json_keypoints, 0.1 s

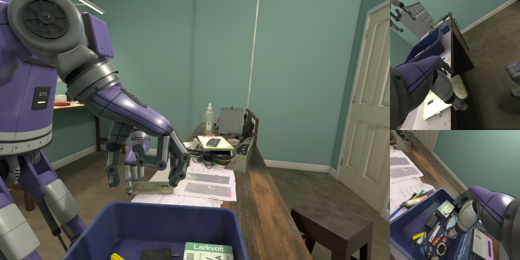R 480 -265 192, 0 0 -100, 94 34 0, 72, tips 15 3 125, 24 91 126, 7 90 125, -10 40 66. L 315 37 19, 0 -2 -100, -27 96 -2, 60, tips 16 4 125, 15 -98 125, 6 -44 74, -10 -40 66. Base. Camera 598 -549 329, -15 97 -20, 99 16 5
{"right": {"points": [480.1, -265.2, 311.8, 437.2, -280.9, 191.6, 523.8, -249.2, 191.9], "thumb": [14.8, 3.2, 124.6], "index": [23.7, 90.6, 125.6], "middle": [6.6, 90.4, 125.1], "ring": [-9.9, 39.9, 66.1]}, "left": {"points": [314.7, 39.2, 139.0, 304.3, 75.8, 18.3, 325.7, -1.4, 19.7], "thumb": [15.5, 4.1, 124.6], "index": [15.0, -98.4, 125.5], "middle": [6.1, -43.7, 74.2], "ring": [-10.2, -40.1, 65.6]}, "base": [0.0, 0.0, 0.000]}

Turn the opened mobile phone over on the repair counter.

{"right": {"points": [480.2, -265.2, 311.7, 437.3, -280.9, 191.6, 523.7, -249.3, 191.9], "thumb": [14.7, 3.3, 124.6], "index": [23.7, 90.5, 125.6], "middle": [6.6, 90.2, 125.1], "ring": [-9.9, 39.5, 66.0]}, "left": {"points": [314.6, 39.2, 130.0, 304.3, 75.7, 9.3, 325.7, -1.4, 10.7], "thumb": [15.6, 4.1, 124.6], "index": [15.1, -98.0, 125.9], "middle": [6.1, -43.8, 74.1], "ring": [-10.2, -40.1, 65.7]}, "base": [0.0, 0.2, 0.000]}
